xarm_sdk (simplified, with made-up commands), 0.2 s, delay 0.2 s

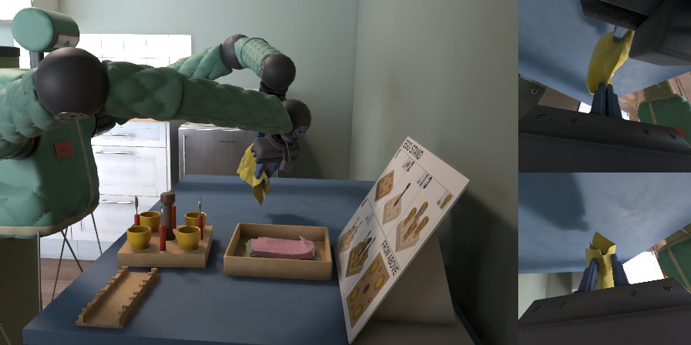R 737 -43 136, -42 50 -76, -77 -64 0, 23. L 711 16 208, -28 32 -90, -76 -65 1, 3. Base. Camera 994 -1276 419, -21 95 -22, 98 22 2
right.set_servo_cartesian([736.7, -43.3, 136.2, -179.8, 40.9, -50.1])
right.set_gripper_position(177)
left.set_servo_cartesian([711.3, 16.1, 208.0, 179.6, 25.2, -49.8])
left.set_gripper_position(21)
base.move(0.0, 0.0, 0.0)

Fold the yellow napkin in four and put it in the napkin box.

right.set_servo_cartesian([737.0, -43.3, 136.4, -179.8, 41.0, -50.1])
right.set_gripper_position(153)
left.set_gripper_position(0)
